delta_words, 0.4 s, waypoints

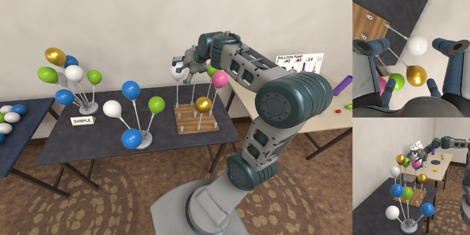R 58 375 662, -21 70 69, 19 -66 73, 120, tips 0 -70 157, 69 0 158, 0 69 158, -69 0 158. Base. Camera 1564, 0 75 66, 100 0 0

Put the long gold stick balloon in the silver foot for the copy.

R right 66 up 14 away 114 tipaway 2 cw 26 tipleft 13 open 1t500500500i500500500m500500500r500500500 B500500500
